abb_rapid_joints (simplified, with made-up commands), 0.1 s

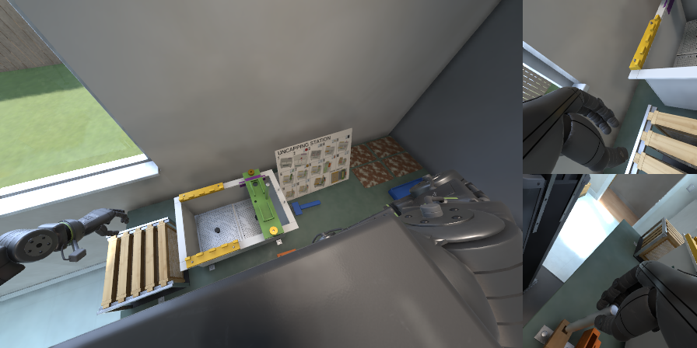R joints 27 61 -110 117 9 -17 5, 126 -152 139, 0 0 -100, 0 100 0, 6, tips 13 28 104, 20 44 105, 5 48 105, -8 34 49, -18 34 44. L joints 48 84 -83 107 86 -23 -17, 423 357 296, 0 0 -100, -82 57 0, 25, tips 13 -21 105, 20 -58 105, 5 -58 105, -8 -34 56, -18 -33 50. Torso joints 935. Base. Head -19 57. Camera 118 -22 865, 51 -18 -84, -33 -94 0
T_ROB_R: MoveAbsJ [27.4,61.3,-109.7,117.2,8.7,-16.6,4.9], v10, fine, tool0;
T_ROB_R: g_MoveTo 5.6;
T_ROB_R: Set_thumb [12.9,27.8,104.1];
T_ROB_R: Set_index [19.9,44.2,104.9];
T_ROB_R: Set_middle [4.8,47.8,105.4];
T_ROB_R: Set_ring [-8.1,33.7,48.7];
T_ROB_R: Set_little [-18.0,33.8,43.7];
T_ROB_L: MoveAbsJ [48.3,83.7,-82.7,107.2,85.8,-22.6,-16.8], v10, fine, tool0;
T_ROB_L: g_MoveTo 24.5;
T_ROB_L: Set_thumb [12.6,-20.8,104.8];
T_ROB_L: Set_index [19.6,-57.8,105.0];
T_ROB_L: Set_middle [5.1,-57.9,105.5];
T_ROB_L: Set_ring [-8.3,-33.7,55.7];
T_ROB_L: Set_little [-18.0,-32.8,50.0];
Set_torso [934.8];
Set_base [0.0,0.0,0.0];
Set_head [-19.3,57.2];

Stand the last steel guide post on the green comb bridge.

T_ROB_R: g_MoveTo 0.0;
T_ROB_R: Set_thumb [13.8,40.2,100.2];
T_ROB_R: Set_index [18.8,39.9,103.3];
T_ROB_R: Set_middle [4.8,39.6,102.0];
T_ROB_R: Set_ring [-8.2,34.5,47.9];
T_ROB_R: Set_little [-17.7,34.0,43.4];
T_ROB_L: g_MoveTo 24.3;
T_ROB_L: Set_thumb [12.7,-21.2,104.8];
T_ROB_L: Set_index [19.5,-57.9,105.0];
T_ROB_L: Set_middle [5.0,-57.8,105.4];
T_ROB_L: Set_ring [-8.3,-33.7,55.8];
T_ROB_L: Set_little [-17.8,-32.8,50.0];
Set_base [0.1,-0.1,0.0];
